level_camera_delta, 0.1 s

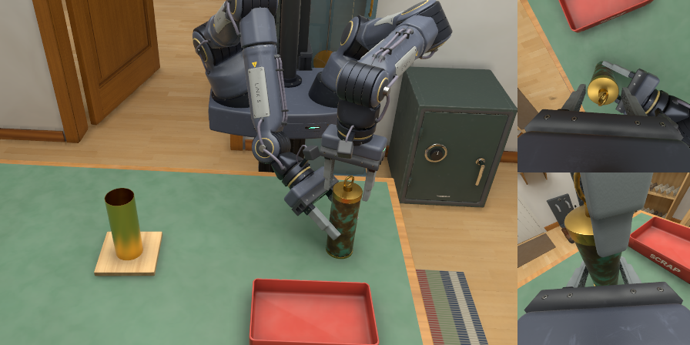R 181 713 798, 66 47 -59, -67 0 -74, 55. L 180 618 798, 0 100 0, -90 0 44, 67. Base. Camera 1623, 1 59 81, 100 -1 0

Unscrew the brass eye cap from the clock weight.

R500500500500500500494 L501501501 B500500500
